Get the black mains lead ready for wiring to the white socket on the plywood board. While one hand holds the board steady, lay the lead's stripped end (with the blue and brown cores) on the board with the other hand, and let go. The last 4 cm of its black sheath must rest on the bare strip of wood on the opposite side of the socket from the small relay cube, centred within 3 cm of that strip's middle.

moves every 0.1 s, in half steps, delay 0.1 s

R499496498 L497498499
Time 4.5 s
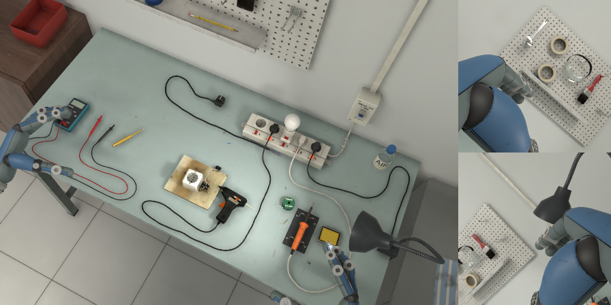C563 R557789307437505578574471561154t526483696i537667699m507668700r478668694e567700214 L387791405598508515512534407154t526517696i537333699m507332700r478331694e284707363

Li499500500m500503500
Li496500500m500531498r500517502
Li493500499m501570477r500566490
Li491500499m503587440r502594454
Lm503564432r504581417
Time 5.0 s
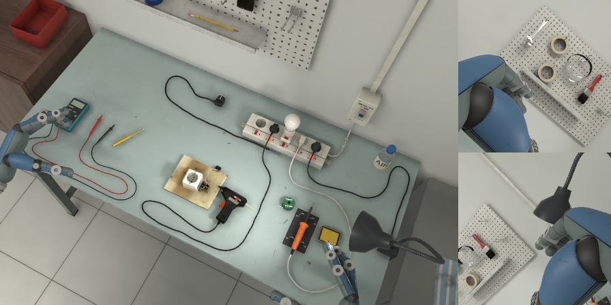C563 R557789307437505578574471561154t526483696i537667699m507668700r478668694e567700214 L387792405598509515511534407132t526517696i532334698m507385688r478376692e284707363

L499496498m503528450r504539425
hold
L499496498m500502490r500500488
Lm500500493
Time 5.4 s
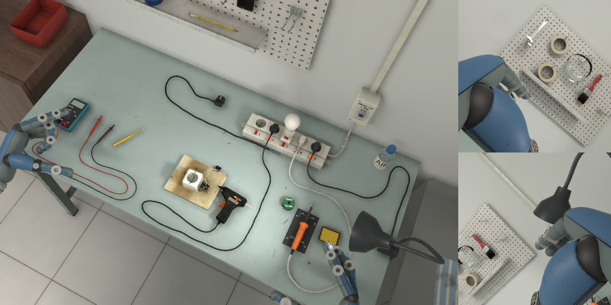C563 R557789307437505578574471561154t526483696i537667699m507668700r478668694e567700214 L387791405598509515511534407110t526518696i527333697m511430626r482436608e284707363

hold
hold
Ri499500500m500497500
Ri496500500m500469498r500484502
Ri493500499m501430477r500434490
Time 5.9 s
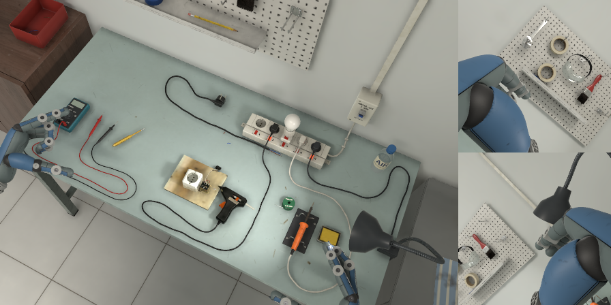C563 R557789307437505578574471561154t526483696i537667698m507666700r478668694e567700214 L387791405598508515511534407110t526518696i527333697m511430620r481436607e284707363

Ri491500499m503413440r502406454
Rm503436432r504418417
Rm503472450r504461425
Rr502492458
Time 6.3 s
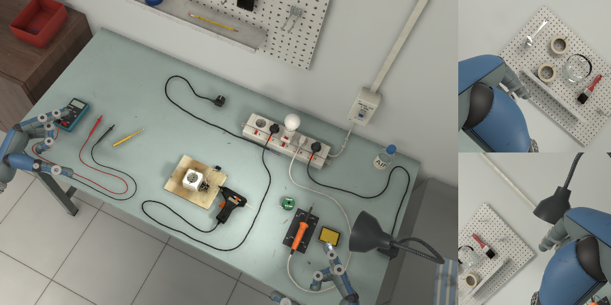C563 R557789307437505578574471561112t526482696i527667697m510573637r481566631e567700214 L387791405598508515511534407110t526518696i527333697m511430620r481436607e284707363

Rm500498490
Rm500500493r500500497
Rr500500499
hold
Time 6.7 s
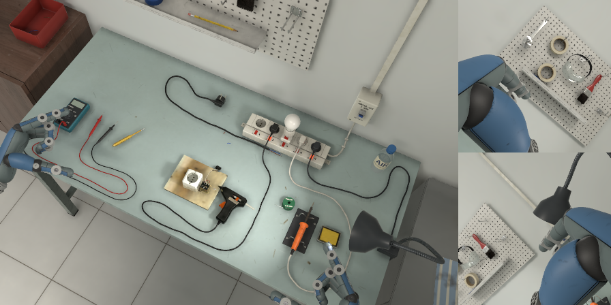C563 R557789307437505578574471561110t526482696i527667697m510570621r482564607e567700214 L387791405598508515511534407110t526518696i527333697m511430620r481436607e284707363

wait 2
L519506505504500507500t500493502i500515502
L543514515506498515500t500489502i500519502
R497498499 L576526529509498525500t500489501i500517501
L594534537513496532500t500488500i500513500
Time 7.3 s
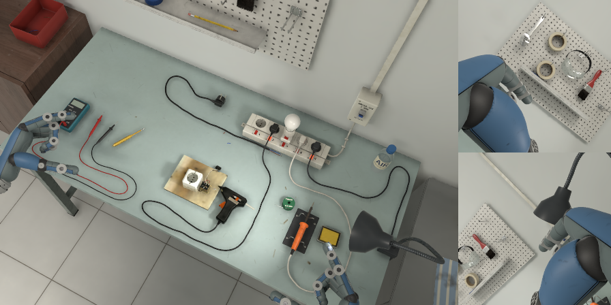C563 R557789307437505578574471561110t526482696i527667697m511570620r482564607e567700214 L392793406598513516510537408093t527509698i527350700m511430620r481436607e286707365

L607540541514496538500t500490499i500513500
L609540540514496538500t500488500i500513500
L611538539514496538500t500488500i500513500
L609538540515494540500t500487500i500513500
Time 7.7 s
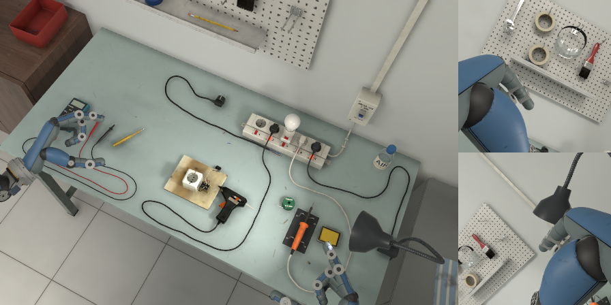C563 R557789308437505578574471561110t526482696i527667697m511570620r482564607e567700214 L410802414593531519502546411072t527496698i527365700m511430620r481436607e303705371

L612540541515494540500t500488500i500512494
L612540541515494540500t500489500i502512488
L612542541515494540500t499489500i503512480e655482503
L611540539513494541500t500490496i503511484e659484494
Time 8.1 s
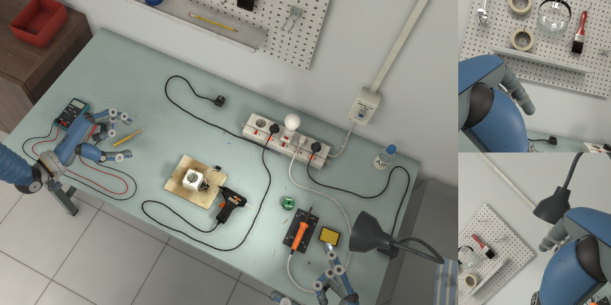C563 R557789307437505578574471561110t526482696i527667697m511570620r482564607e567700214 L430811422583550524493554416049t527481698i528383691m511430620r481436607e326703375

L612540541512494539500t501490491i502510491
L612538541510496535500t502489484i500503498
L613538543504498532500t502490481i500505500
L614534544497500527500t501488486i500503500
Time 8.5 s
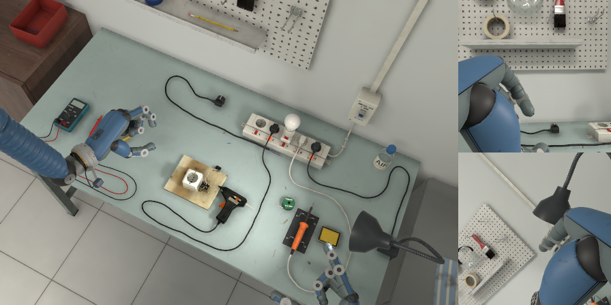C563 R557789307437505578574471561110t526482696i527667697m511570620r482564607e567700214 L450820429570565529481557420029t528466686i531393678m511430620r481436607e351701373

L614530544489504522500t501490493
L612528545482506517500t500500503r500500499
L613528547478506514500t500499502i501507498m500500497r500499496
L611526548477506513500t500501499i500501500m500499500r500500499
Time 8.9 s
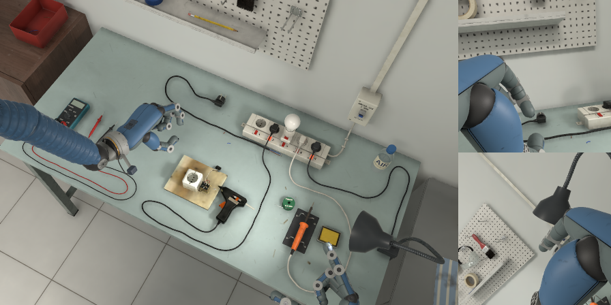C563 R557789307437505578574471561110t526482696i527667697m511570620r482564607e567700214 L468827436563574522472549417018t529457677i531396678m511430620r481436607e368702370

L613526547477506513500m500500501r500500501
L611524548476506511500t500498498
L610526546478506510500t500496500
L603528546481504511500i500499500
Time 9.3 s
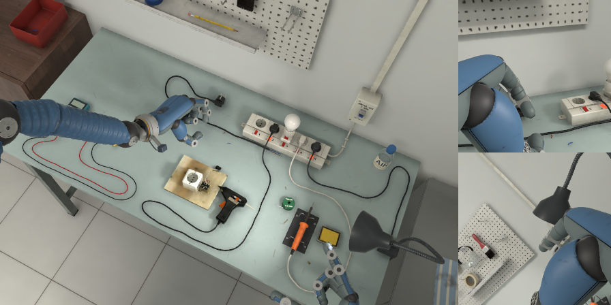C563 R557789307438505578574471561110t526482696i527667697m511570620r482564607e567700214 L491835444556583503463529412018t529457676i531397678m511430620r481435607e376711371

L587532541483502511500
L569538537484500513500
L551544534487498514500
L534546529490496515500
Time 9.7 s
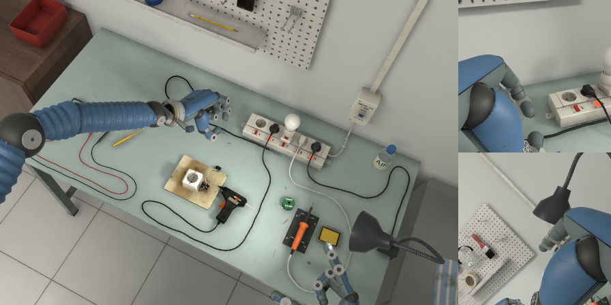C563 R557789307437505578574471561110t526482696i527667697m511570620r482564607e567699214 L506842450547588489457511411015t529454676i531396678m511430620r481435607e383729373

L519542522496494514500
L505524513500494509500
L498508505
hold
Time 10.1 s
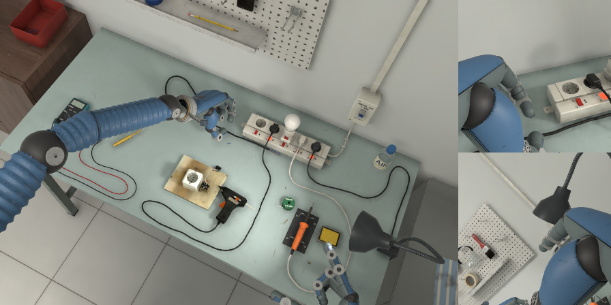C563 R557789307437505578574471561110t526482696i527667697m511570620r482564607e567699214 L510849453539590484457502410015t529454676i531396678m511430620r481435607e392744370

hold
hold
hold
hold
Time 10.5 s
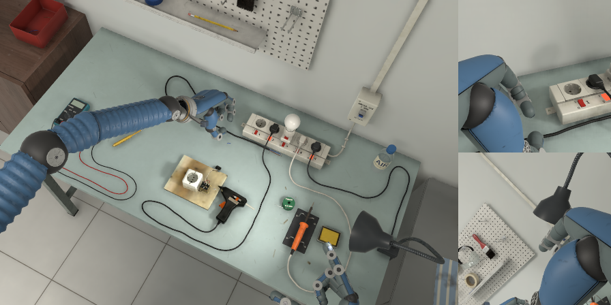C563 R557789307437505578574471561110t526482696i527667697m511570620r482564607e567700214 L510849454540591486458504409015t529454676i531396678m511430620r481435607e393743369

hold
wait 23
L496500497
L497506495
L497510495
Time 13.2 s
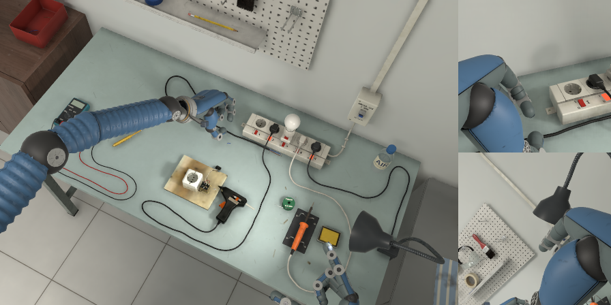C563 R557789307437505578574471561110t526482696i527667697m511570620r482564607e567700214 L510849454540591486458504409015t529454676i531396678m511430620r481435607e393743369

L497510495
L496506497
L495506496
L495506496502500499500
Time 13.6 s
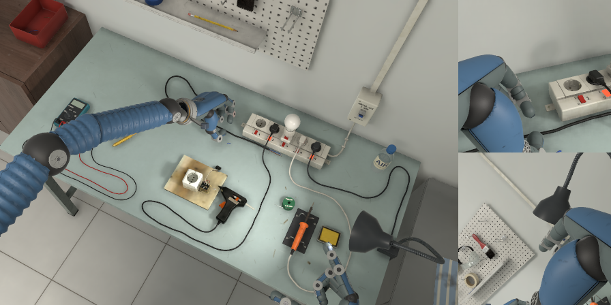C563 R557789307437505578574471561110t526482696i527667697m511570620r482564607e567700214 L510852454540591486458504409015t529454676i531396678m511430620r481435607e393745369

L497508495
L497508495
L497510495
L495510496
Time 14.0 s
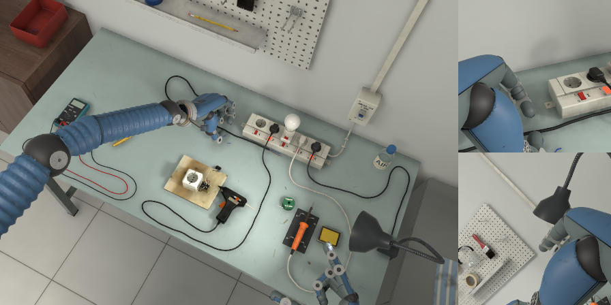C563 R557789307437505578574471561110t526482696i527667697m511570620r482564607e567700214 L510854454540591486458505409015t529454676i531396678m511430620r481435607e393747369

L495510496
L495508496
L496508497
L498508497
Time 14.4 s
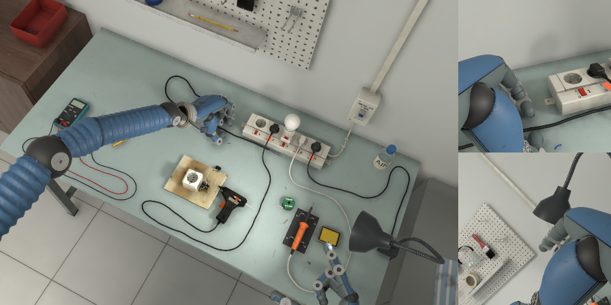C563 R557789307437505578574471561110t526482696i527667697m511570620r482564607e567700214 L510857454540591486458505409015t529454676i531396678m511430620r481435607e394749369

L498508497
L495496496
hold
hold
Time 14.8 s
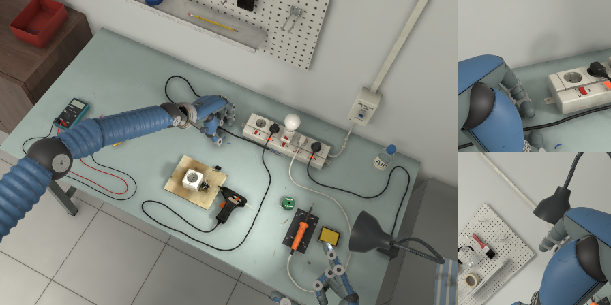C563 R557789307437505578574471561110t526482696i527667697m511570620r482564607e567700214 L510858454540591486458505409015t530454676i531396678m511430620r481435607e394750369

hold
hold
hold
hold
hold
L497498495
hold
hold
hold
hold
hold
hold
hold
hold
Lt499501500
hold
hold
hold
hold
hold
hold
hold
Lt500502501
hold
Lt499502501
hold
hold
hold
hold
hold
hold
Lt499502501
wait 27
Lt500502501
hold
hold
hold
Lt499502501
hold
hold
Lt499501501
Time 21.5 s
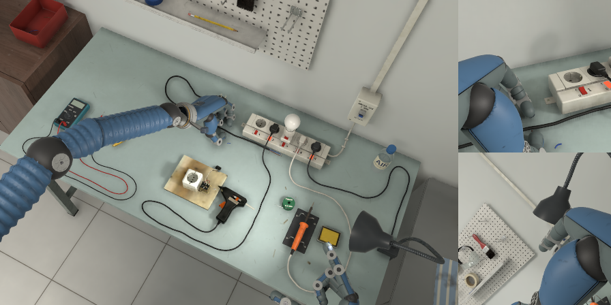C563 R557789307437505578574471561110t526482696i527667697m511570620r482564607e567700214 L510858454540591486458505409015t530454676i531396678m511430620r481435607e394750369

hold
hold
hold
hold
hold
hold
hold
hold
hold
Lt499501500
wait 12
Lt499500500
hold
hold
hold
Lt499501501
hold
hold
hold
hold
hold
hold
hold
hold
Rt500507502i500485502 Lt500495500i501505500
Rt500511502i500481502 Li500505500
Rt500511501i500483501
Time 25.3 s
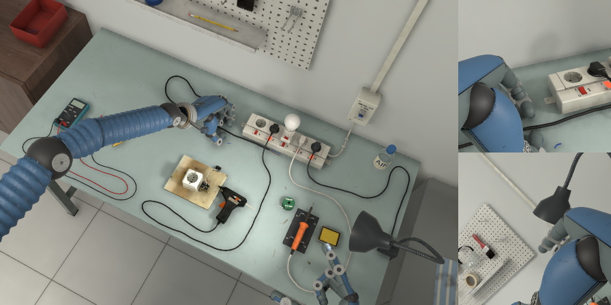C563 R557789307437505578574471561103t527485697i527658699m511570620r482564607e567700214 L510858454540591486458504409012t530452676i532398678m511430620r481435607e394750369

Rt500512500i500487500 Li500505500
Rt500510499i500487500 Li501505500
Rt500512500i500487500 Lt500498500
Rt500512500i500487500 Lt500497500i501505500
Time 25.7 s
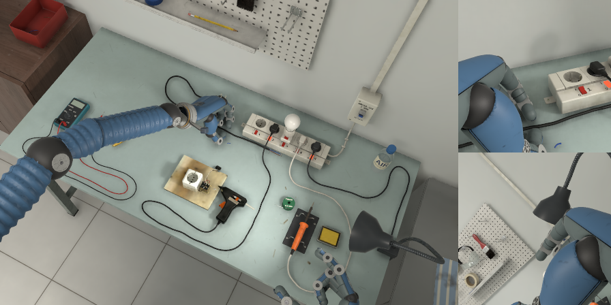C563 R557789307437505578574471561077t527501698i527638700m511570620r482564607e567700214 L510858454540591486458505409006t530449676i532404678m511430620r481435607e394750369

Rt499513500i499487500 Lt499496500i500505500
Rt500512500i500488500 Lt499496500i500505500
Rt500511500i500488500 Lt499496500i500505500
Rt500511500i500488500 Lt500496500i501505500
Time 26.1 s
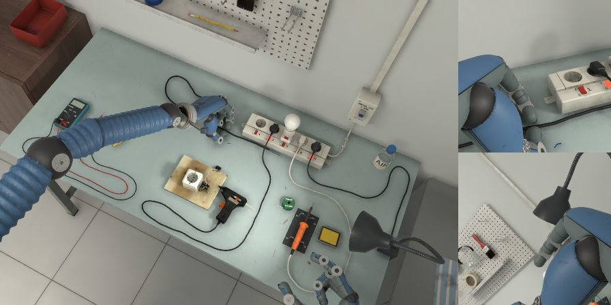C563 R557789307437505578574471561055t526516698i527623700m511570620r482564607e567700214 L510858454540591486458505409000t530445676i533409679m511430620r481435607e394750369

Rt500510500i501489500 Lt500496500i501505500
Rt500510500i501489500 Lt500496500
Rt500510500i501488500 Lt499496500i500503500
Rt500511500i501489500 Lt499496500i500505499
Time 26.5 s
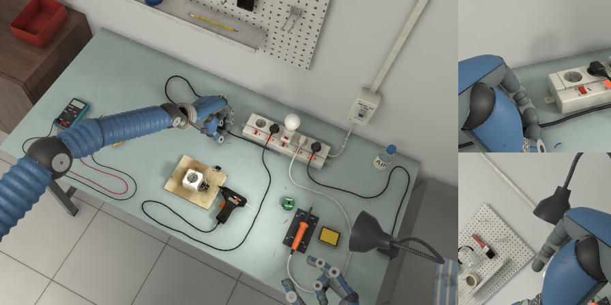C563 R557789307437505578574471561036t526528698i528610700m511570619r482564607e567700214 L510858454540591486458505409000t530441676i534414679m511430620r481435607e394750369

Rt500513500i500494500 Lt499496500
Rt500513500i500495500 Lt500496500
Rt500512500 Lt500495500
Rt500506500i500499500 Lt500498499r500500499
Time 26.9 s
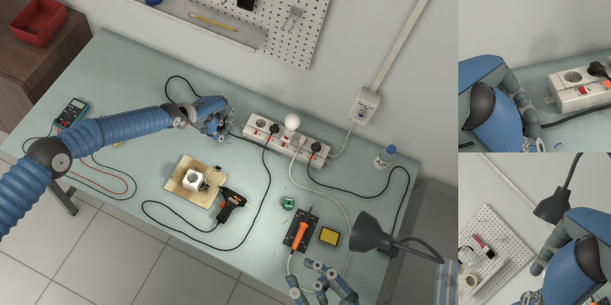C563 R557789307437505578574471561016t527543698i528601700m511570619r482564607e567700214 L510858454540591486458505409000t530438676i534416679m511430620r481435607e394750369

Rt500502499i501495499m500500499r500500499 Lt500495498i501506497m500500496r500500496
Rt500501500i500499500m500501500r500500499 Lt501492496i502509495m500501495r500500495
Rt500501500i500498500m500501500 Li502510495m500501495r500500495
Rt500506499i500496499m500500497r500500497 Lm500500495r500500495
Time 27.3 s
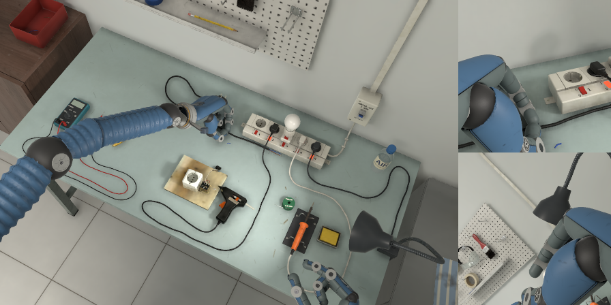C563 R557789307437505578574471561010t527548698i529598700m511570619r482564606e567700214 L510858454540591486458505409000t530438676i534416679m511431616r481435602e394750369

Rt500502500i500501500m500500501r500500501 Lm500500495r500499495
Rt500502500i500499500m500499501r500500501 Lm500500495r500499495
Rt500504499i500496499m500500498r500501498 Lm500500495r500499496
R492498507497502499500t500499500i500501500m500500501r500500501 L492496498m500500495r500499496
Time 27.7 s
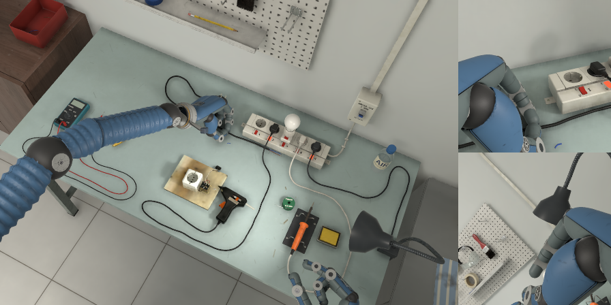C563 R557789307437505578574471561007t527551698i529597700m511570620r482564606e567700214 L510858454540591486458505409000t530438677i534417679m511431610r481434596e394750369

R479506523493508499500t500500501i500503501m500500501r500500501 L483494503m500500495r500499496
R462514546487516501500 L470492508m500500495r500499496
R442524569478522501500 L458490514499502498500m500499496r500498497
R431530582473526501500 L448488517m500498497
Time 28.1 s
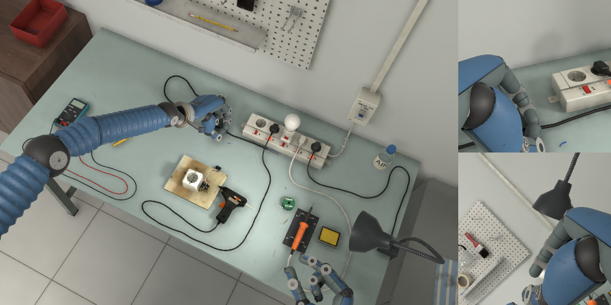C563 R554791313442508581577474558007t527551698i529598700m511570620r482565606e566699215 L507858455540591487458505409000t530438677i534417680m511431603r481433591e392749370

R426534589469528501500 L444486522499504498500m500498498
R426536589469530501500 L443486520500504500500
R427536591468530500500 L444486519500506500500
R426536589468528500500e460488621 L442488519503506501500
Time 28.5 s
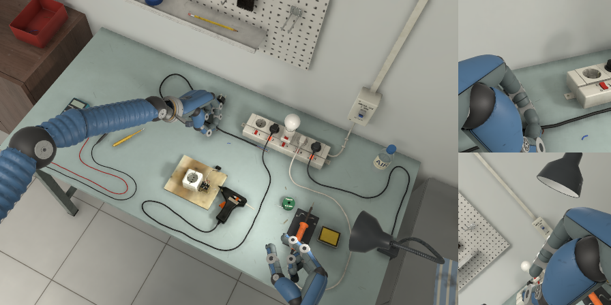C563 R544798327455520587586483549007t527551698i529599700m511570620r482565606e563696225 L499856459540590486457505410000t530438677i534417680m511428601r481432590e384746374

R425536592468528500500e446486638 L438488521503508501500
R423536593469528501500e431484648 L435488520503508501500
R423536596469528501500e416486650 L433488519503510501500
R423536596470528500500e401484651 L432488517504512503500
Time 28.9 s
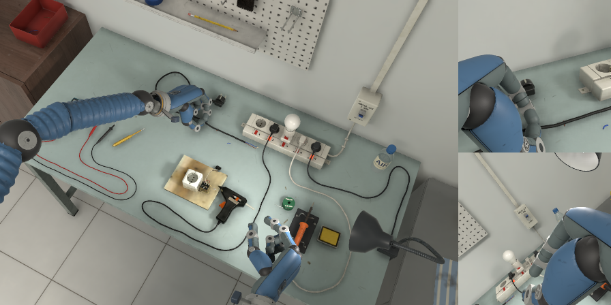C563 R532807346473538588594493532007t527551698i529599700m511570620r482565606e555693247 L487855463539591486453507412000t530438677i534417680m511428601r481432590e374745378

R425534596470526500500 L432488517505514502500
R423536593470528500500 L433488515506516503500
R418538587471528502500 L432488513508518502500
R407542575474530503500 L433488512508520502500
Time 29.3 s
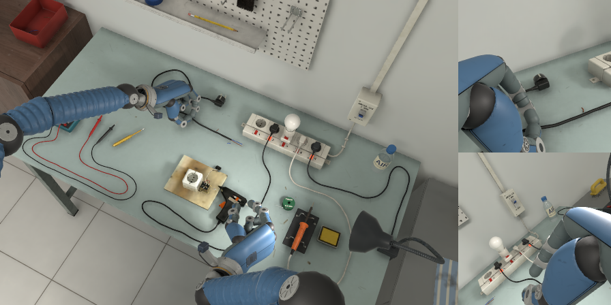C563 R520815363488553584599499515007t527551698i529599700m511570620r482565606e538691271 L475854467536593487445510417000t530438677i534417680m511428601r481432590e362745382

R398548559480530504500 L431492511508520502500
R392552544484530504500 L433498512508518502500
R390556533490530506500 L437502510508518502500
R390556529491530505500 L442506507510516501500
